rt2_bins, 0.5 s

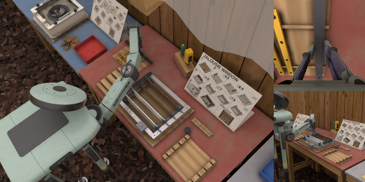R 813 342 30, 0 0 -100, 100 1 0, 26. Base. Camera 140 -767 1520, 25 47 -85, 77 -63 -12

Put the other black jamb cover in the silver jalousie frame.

0 114 81 165 128 128 113 218 128 128 128
